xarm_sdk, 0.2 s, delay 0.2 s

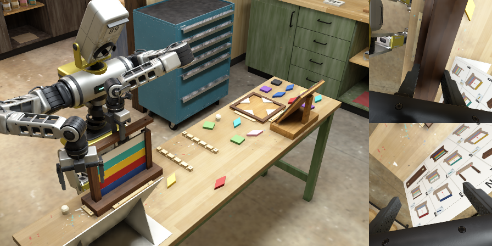R 420 -330 331, 0 0 -100, 49 87 0, 110. L 241 -55 288, 0 0 -100, 100 3 0, 38. Base. Camera 1332 -792 1225, -58 59 -56, 71 71 1
right.set_servo_cartesian([420.3, -330.0, 331.0, -179.9, 0.0, 150.8])
right.set_gripper_position(850)
left.set_servo_cartesian([241.5, -54.9, 287.6, 179.9, 0.0, 91.9])
left.set_gripper_position(290)
base.move(0.0, 0.0, 0.0)

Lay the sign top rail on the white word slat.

right.set_servo_cartesian([420.3, -330.1, 330.9, -179.9, 0.0, 150.8])
left.set_servo_cartesian([242.0, -54.4, 276.0, 179.9, 0.0, 91.9])
left.set_gripper_position(212)
base.move(-0.3, 0.0, 0.0)
